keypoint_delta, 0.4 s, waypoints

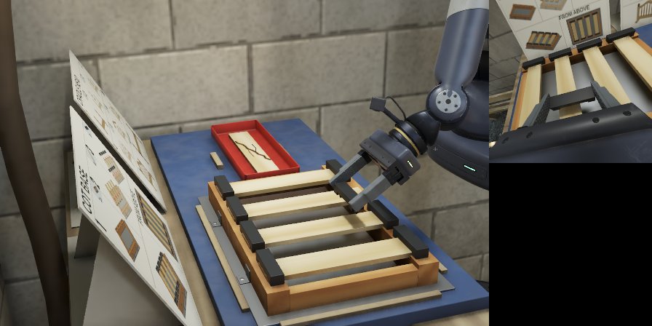R 159 495 1014, -78 59 -21, -27 0 96, 79. Base. Camera 617, -1 39 92, 100 4 0

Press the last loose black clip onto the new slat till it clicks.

R529502582498500511504500490 B500500500
